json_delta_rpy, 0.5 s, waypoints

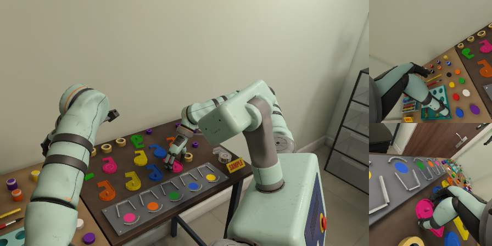R 491 -200 12, 0 0 -100, 24 97 0, 45, tips 13 11 104, 18 69 105, 3 68 105. L 576 203 254, 0 0 -100, -100 0 0, 81, tips 13 10 103, 18 -89 104, 3 -90 105. Base. Camera 88 579 689, 38 -78 -49, -88 -47 6

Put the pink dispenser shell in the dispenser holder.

{"right": {"position": {"x": -0.3, "y": 2.4, "z": 26.9}, "rotation": {"roll": 0.0, "pitch": 0.0, "yaw": 0.1}, "grip": 0.36, "thumb": {"thumb_x": 1.0, "thumb_y": 17.1, "thumb_z": -2.0}, "index": {"index_x": -1.1, "index_y": -11.8, "index_z": -1.0}, "middle": {"middle_x": 0.0, "middle_y": -6.5, "middle_z": -0.8}}, "left": {"position": {"x": 0.3, "y": -0.4, "z": 0.2}}, "base": {"forward": 0.1, "left": 0.2, "turn_left": 0.0}}
